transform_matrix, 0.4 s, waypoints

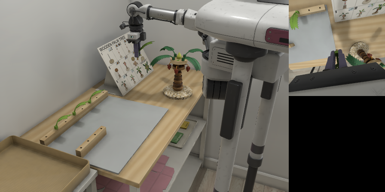R 790 -199 270, -2 -2 -100, 31 -95 1, 11. Base. Camera -159 865 774, 57 -68 -46, -76 -64 -1
matrix: 0.949 0.314 -0.019 0.790 0.313 -0.949 -0.019 -0.199 -0.023 0.012 -1.000 0.270; gripper: 0.011
base: 0.000 0.000 0.000

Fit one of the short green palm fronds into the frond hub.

matrix: 0.934 0.355 -0.031 0.706 0.355 -0.935 -0.018 -0.303 -0.035 0.006 -0.999 0.330; gripper: 0.000
